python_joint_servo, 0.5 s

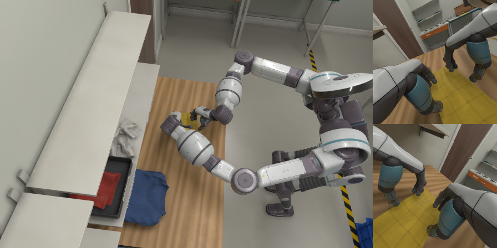R joints 119 29 -88 108 47 -112 130, 774 -60 847, 18 3 -98, 56 -83 8, 55, tips 21 20 153, 30 96 154, 5 96 155. L joints 113 22 -71 63 108 -72 -43, 879 -17 848, -15 -10 -98, -18 98 -7, 56, tips 21 -20 153, 30 -96 155, 6 -96 155. Torso joints 294. Base. Camera 839 926 2194, 0 -59 -81, -99 -9 7
right.servo_j([2.081, 0.501, -1.543, 1.877, 0.818, -1.952, 2.272])
right.gripper.move(0.055)
right.move_thumb(0.021, 0.020, 0.153)
right.move_index(0.030, 0.096, 0.154)
right.move_middle(0.005, 0.096, 0.155)
left.servo_j([1.970, 0.392, -1.243, 1.099, 1.882, -1.256, -0.752])
left.gripper.move(0.056)
left.move_thumb(0.021, -0.020, 0.153)
left.move_index(0.030, -0.096, 0.155)
left.move_middle(0.006, -0.096, 0.155)
torso.move(0.294)
base.move(0.000, 0.000, 0.000)

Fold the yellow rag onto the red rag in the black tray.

right.servo_j([2.105, 0.478, -1.601, 1.842, 0.864, -1.932, 2.357])
right.gripper.move(0.056)
right.move_index(0.030, 0.095, 0.154)
left.servo_j([1.966, 0.355, -1.250, 1.034, 1.892, -1.298, -0.831])
